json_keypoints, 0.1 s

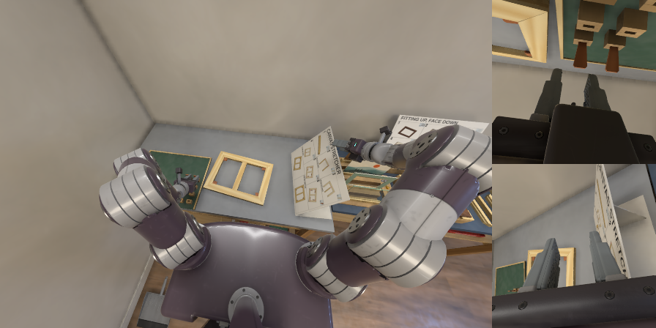R 525 -316 347, 69 39 -62, 4 -87 -50, 40. L 402 361 98, 78 1 -62, 2 100 4, 31. Base. Camera 12 11 883, 55 8 -83, 15 -99 0
{"right": {"points": [442.3, -361.9, 421.3, 523.4, -289.7, 362.2, 525.7, -341.4, 332.4]}, "left": {"points": [308.5, 359.9, 172.1, 403.1, 386.3, 98.5, 401.9, 334.8, 96.5]}, "base": [0.0, 0.0, 0.000]}

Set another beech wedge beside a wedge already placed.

{"right": {"points": [442.7, -362.0, 421.6, 523.7, -289.7, 362.4, 526.1, -341.5, 332.6]}, "left": {"points": [305.2, 359.9, 155.8, 398.7, 387.0, 81.0, 399.2, 335.5, 80.7]}}
